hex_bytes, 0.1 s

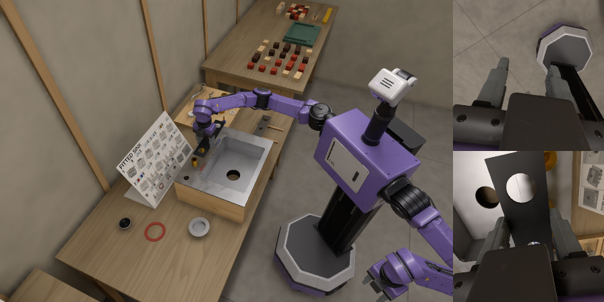R -98 1035 946, 1 100 0, -92 1 40, 55. L 467 996 282, 0 100 0, -45 0 89, 51. Base. Camera 1323, 0 76 65, 100 0 0

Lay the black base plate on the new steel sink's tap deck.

82786B80F800800800853800800800800800800752800800800
